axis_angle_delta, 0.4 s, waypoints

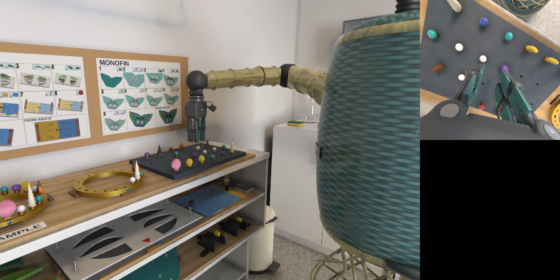R 607 -420 931, 1 1 -100, 37 93 1, 33. Base. Camera 332 661 1162, 19 -96 -21, -98 -20 0

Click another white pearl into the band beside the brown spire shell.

position: -1.6 -2.2 -2.9; rotation: -0.48 0.38 0.79 1.0
base: 0.0 0.0 0.0
